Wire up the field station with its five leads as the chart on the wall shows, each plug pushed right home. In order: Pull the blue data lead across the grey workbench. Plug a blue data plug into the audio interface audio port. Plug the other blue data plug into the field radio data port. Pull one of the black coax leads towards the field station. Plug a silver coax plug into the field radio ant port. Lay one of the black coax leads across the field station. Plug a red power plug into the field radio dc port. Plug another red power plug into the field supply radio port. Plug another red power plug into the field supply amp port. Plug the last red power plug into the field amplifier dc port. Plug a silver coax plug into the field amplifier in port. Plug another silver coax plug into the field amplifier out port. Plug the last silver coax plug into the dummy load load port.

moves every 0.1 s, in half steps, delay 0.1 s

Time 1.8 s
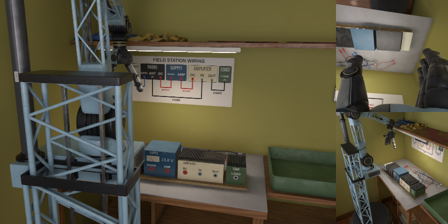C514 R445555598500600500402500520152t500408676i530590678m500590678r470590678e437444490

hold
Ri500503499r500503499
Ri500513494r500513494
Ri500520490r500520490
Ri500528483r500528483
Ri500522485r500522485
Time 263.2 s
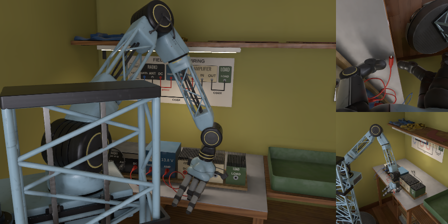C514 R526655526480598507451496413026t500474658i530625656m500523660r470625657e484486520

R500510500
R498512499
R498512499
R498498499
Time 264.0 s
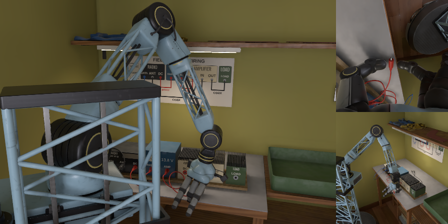C514 R526657526480598507451497413026t500474658i530625656m500523660r470625657e485487520

hold
Rt500503500m500497500
Rt500505500m500495500
hold
R500498500t500504500m500495500
Rt500503500m500495500
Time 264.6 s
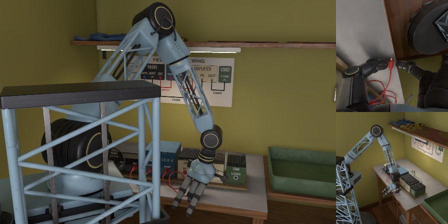C514 R526657526480598507451496413017t500479658i530625656m500519660r470625657e485487521

Rt500503500m500495500
Rt500503500m500495500
Rt500504500m500495500
Rt500504500m500495500
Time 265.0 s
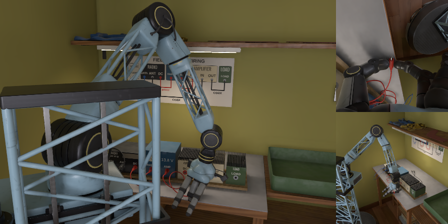C514 R526657526480598507451496413009t500481658i530625656m500513660r470625657e485487520

Rt500500499i500500501m500498499
Rt500503497i500496503m500494496r500495504
Rt500506496i500493506m500489493r500493506
Rt500507496i500493506m500488493r500493506
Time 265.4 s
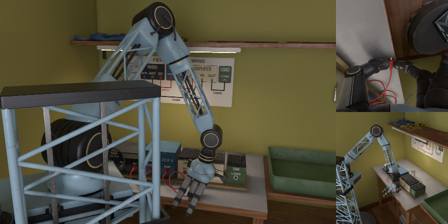C514 R526657526480598507451496413006t500482658i530623658m500512660r470622659e485487520

Rt500508496i500492506m500487493r500492506
Ri500492506r500492506
Ri500492506r500492506
Rt500508496i500492505r500492505
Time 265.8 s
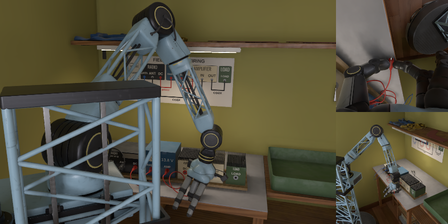C514 R526657526480598507451496413005t500483657i530612666m500511660r470612667e485487520

Ri500492505r500492505
Ri500492505r500492505
Ri500492505r500492505
Ri500492504r500494503
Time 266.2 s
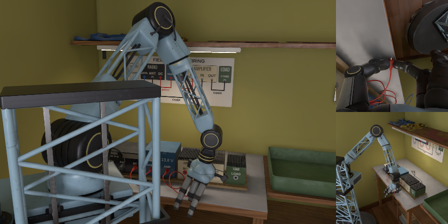C514 R526657526480598507451496413005t500483658i530603673m500511660r470602673e485487520

hold
Ri500496502
Ri500497501r500497501
hold
R500494500i500498501r500496501
R500478500500498500500
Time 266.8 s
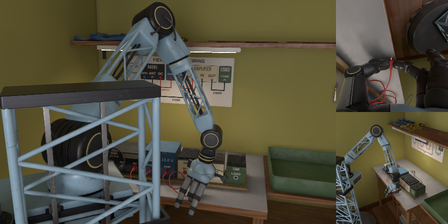C514 R526657526480598507451496413005t500483658i530595676m500511660r470596676e485487520

R501454503500494500500
R503422509500490500500
R507400519500486500500
R513390528500482500500
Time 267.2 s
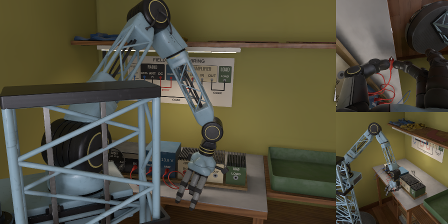C514 R526647527480598507455497411005t500483658i530595676m500511660r470594676e479481517

R519394541500476500500
R528404556498472499500
R534422575497472501500
R540448593499470502500
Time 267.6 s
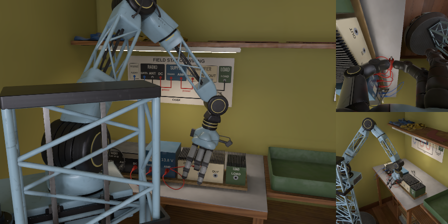C514 R531622538480598503473497404005t500483658i530595676m500511660r470594676e468472512

R544474601500472500500
R544496605500474500500
R537516596502478501500e537556546
R532534576502484501500
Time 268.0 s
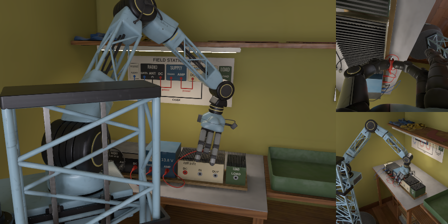C514 R540617556479598498491496400005t500483658i530595676m500511660r470594676e470479519

R521538548503490499500
R511534524503496499500
R502524508
hold
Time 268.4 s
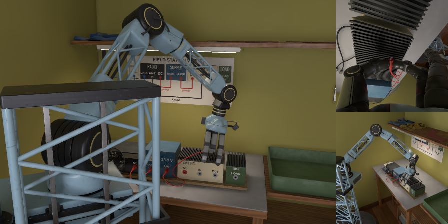C514 R545625568479598496500496400005t500483658i530595676m500511660r470594676e477489527

hold
hold
hold
R500502500
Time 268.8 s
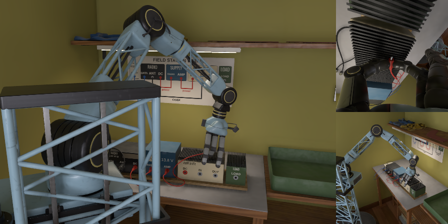C514 R545625568479598497499497400005t500483658i530595676m500511660r470594676e477489527

R500506500
R500510500
R502512501
R500512500
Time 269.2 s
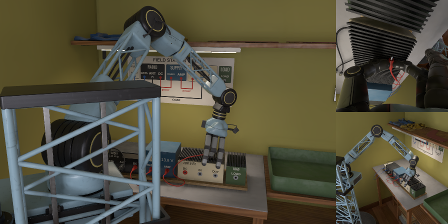C514 R545627568479598497499497400005t500483658i530595676m500511660r470594676e477490527

R500498500
R500498500
hold
hold
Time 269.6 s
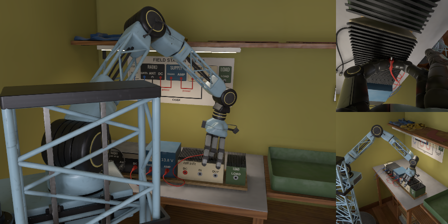C514 R545627568479598497499497400005t500483657i530595676m500511660r470594676e477490527

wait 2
Rt500506497m500489494
Rt500502499m500496498
Rt500499500m500500501
Rm500501500
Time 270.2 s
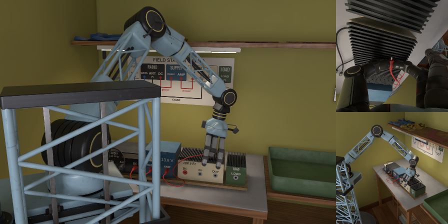C514 R545627568479598497499497400005t500483658i530595676m500511660r470594676e477490527

Rt500499500
R500500500t500499500m500501500
Rt500497500i500502499m500503500r500502499
Rt500493500i500510495m500509500r500510495
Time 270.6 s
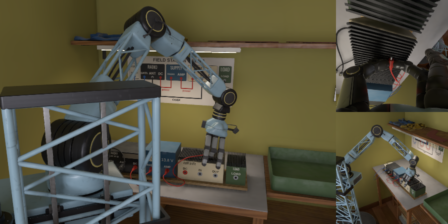C514 R545627568479598497499497400008t500481658i530595676m500513660r470594676e477490527

Rt500491500i500517491m500511500r500516492
Rt500495500i500517490m500507500r500521488
Rt500499500i500516489r500516490
Ri500513490r500513490
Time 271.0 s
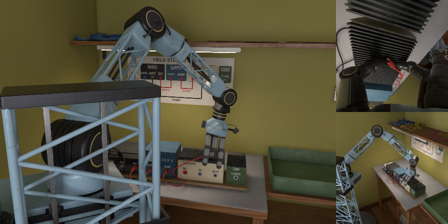C514 R545627568479598497499497400025t500474658i530609669m500522660r470609668e477490527

Ri500511492r500509493
Rr500506495
Ri500503497r500503497
Rr500501499
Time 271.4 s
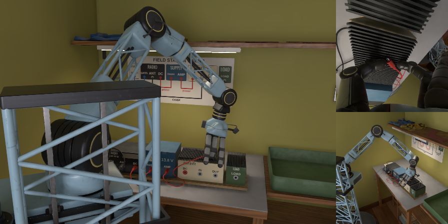C514 R545627568479598497499497400024t500475657i530624658m500523660r470623658e477490527

R498498499i500502498
R498484499i500505496
R500468500500504500500
R500456500500528500500i500503497
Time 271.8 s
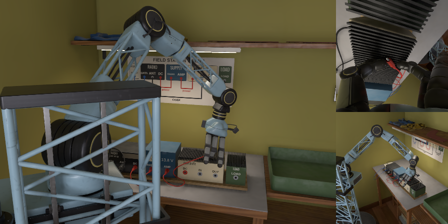C514 R545626568479598497499497400024t500475658i530622659m500523660r470625657e477489527

R498452499501556503500
R496464499501578503500
R496482499501590503500
R494494501502596504500
